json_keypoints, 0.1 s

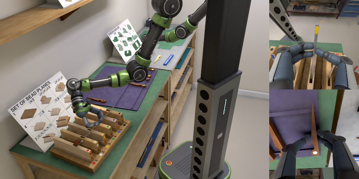R 581 -12 27, 2 -2 -100, 56 -83 3, 14, tips 0 -16 146, 12 15 147, -12 16 146. L 73 687 181, -65 -40 -64, -49 87 -5, 1, tips 0 10 128, 12 -8 130, -12 -8 130. Base. Camera -782 1038 972, 69 -47 -55, -60 -80 -8
{"right": {"points": [579.2, -9.4, 147.3, 571.7, 2.2, 26.8, 591.0, -26.5, 27.8], "thumb": [0.0, -16.1, 145.5], "index": [11.5, 14.7, 147.1], "middle": [-11.5, 16.3, 146.3]}, "left": {"points": [151.2, 735.1, 257.9, 68.0, 695.9, 180.2, 78.1, 677.7, 181.3], "thumb": [0.0, 10.0, 127.9], "index": [11.5, -8.0, 130.1], "middle": [-11.5, -7.9, 130.0]}, "base": [0.0, 0.0, 0.000]}

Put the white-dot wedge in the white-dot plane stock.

{"right": {"points": [579.3, -9.1, 146.3, 572.9, 0.9, 25.9, 590.0, -24.5, 26.8], "thumb": [0.0, -17.1, 145.5], "index": [11.5, 13.7, 146.1], "middle": [-11.5, 12.3, 146.3]}, "left": {"points": [169.3, 743.7, 234.9, 87.3, 704.1, 156.0, 97.4, 686.4, 157.1], "thumb": [0.0, 3.3, 124.5], "index": [11.5, -1.7, 126.6], "middle": [-11.5, -1.9, 126.6]}}
